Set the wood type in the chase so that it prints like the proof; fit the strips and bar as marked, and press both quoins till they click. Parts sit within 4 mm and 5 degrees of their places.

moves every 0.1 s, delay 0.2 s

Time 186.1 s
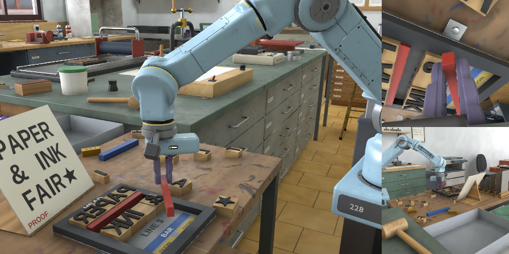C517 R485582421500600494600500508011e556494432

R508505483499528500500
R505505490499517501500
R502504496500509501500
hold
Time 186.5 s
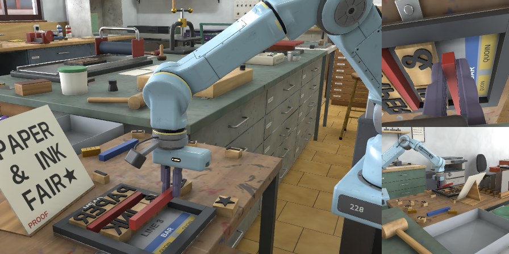C517 R490584412496600494591500458011e562494421

hold
hold
R500505499
R500511498499500500500
R500512499
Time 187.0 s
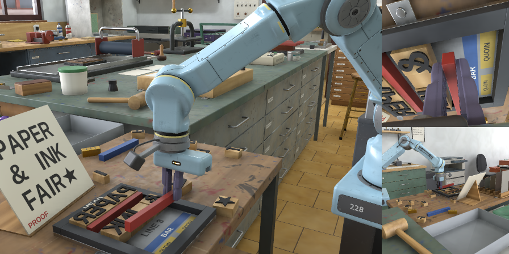C517 R490584412496600494588501453011e563495419

R501509501
R502506504
R503504505
R502503504501500499500
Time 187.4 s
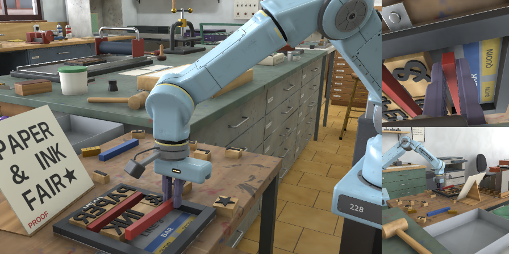C517 R490589412495600493588501453011e562496419

R500504501502500499500
R500505501504500498500
R500504500505500497500
R500503500504500498500
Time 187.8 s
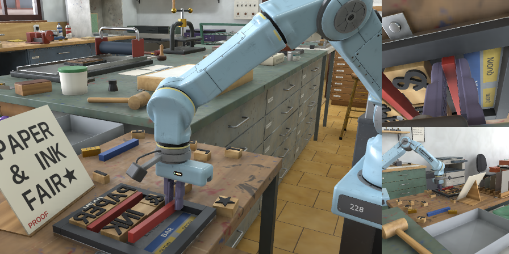C517 R491591413497600495588501453011e561498418

R499503500502500499510
R500501500501500499505
hold
hold
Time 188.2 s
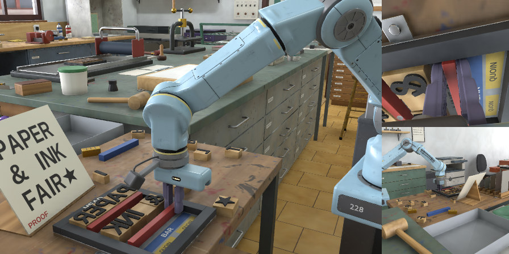C517 R490592413499600500588501453015e561500416

R500499499
R499494500
R499489499
R499488495
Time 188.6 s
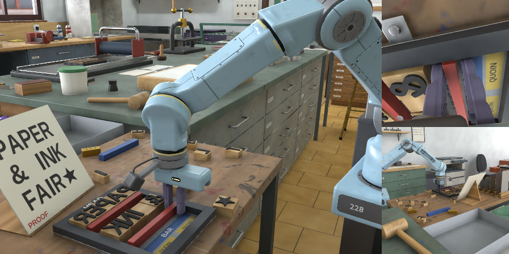C517 R491592413500600500588500453016e561500416

R499491488
R497495477
R497499468
R497502467
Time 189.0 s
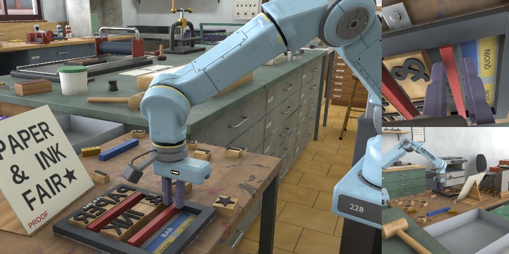C517 R490587410500600500588500453016e562499416

R498504473
R498508484
R498511494
R494508502
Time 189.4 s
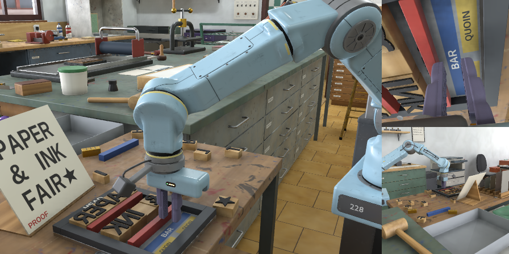C517 R489588397500600500588500453016e562504410

R490503505
R487501507
R485500508
R487500508
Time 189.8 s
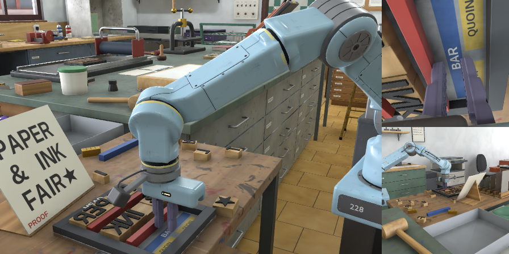C517 R487591397500600500588500453016e560507409

R490500506
R493500503
R496500502
R501500500
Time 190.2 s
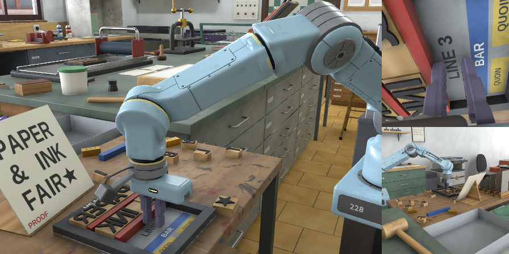C517 R481591400500600500588500453016e556511412

R505499497
R505492497
R503485500
R508479505500499500500
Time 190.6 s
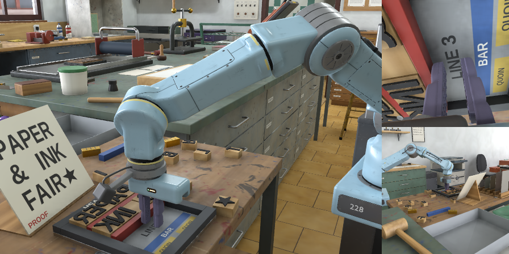C517 R481591400500600500588500453016e556510412

R516478510500498500537
R530484518500496500500e522465511
R542494525500495499500
R548498527500494499500
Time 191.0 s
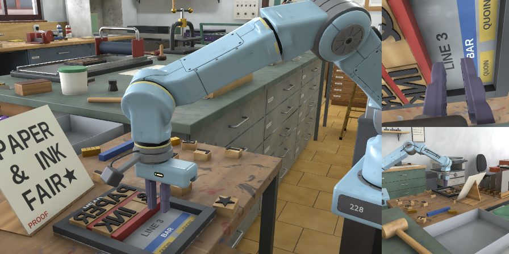C517 R485583401500600500589500454016e560503413

R546499527500495500500
R536502522500496500500
R523504514
R510504506
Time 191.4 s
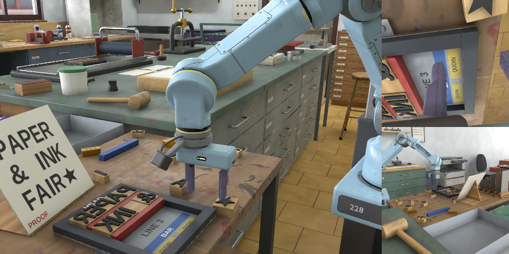C517 R504581413500600500592500462053e572487419

hold
R500500500500499500500
R500500500
hold
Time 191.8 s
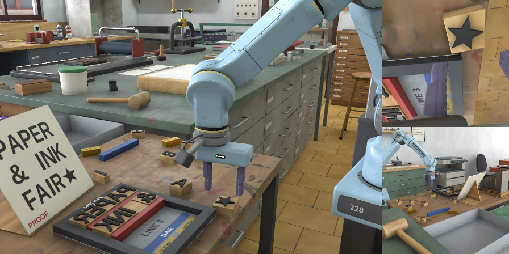C517 R510582417500600500593500463053e575484421

R500500500500501500497
R501502502
R503506505
R505513507500499500500
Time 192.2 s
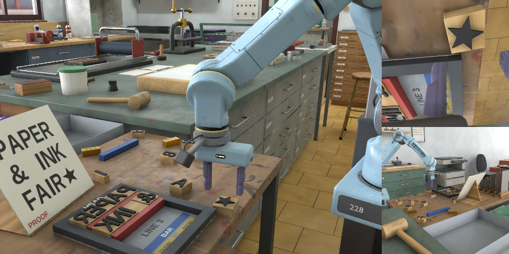C517 R510583417500600500593500464051e576484421

R506520508
R504521505
R502519502
R501513499
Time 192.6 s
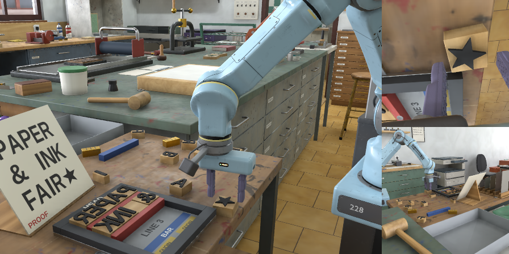C517 R512590420500600500593500464050e573485421

R502507499500500500486
R502503500
hold
hold
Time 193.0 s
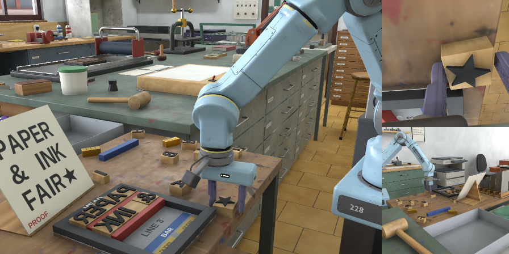C517 R513594420500600500594500465044e572487420

hold
R500500500500500500493
R500500500500500500504
R500495500
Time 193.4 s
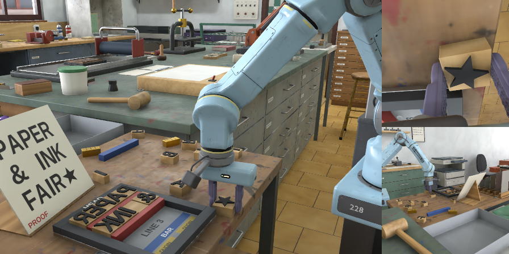C517 R513594420500600500594500465041e572487420

R499487499
R497479496500491500500
R494474491500480499500
R489479486500466499500
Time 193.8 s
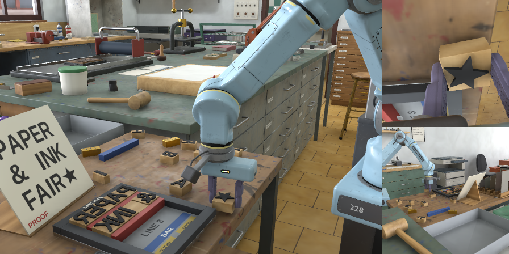C517 R513590419500600500594500466041e573486421

R485488481500455500500
R483495479499449500500
R483499478499447500500
R483501478499446500500
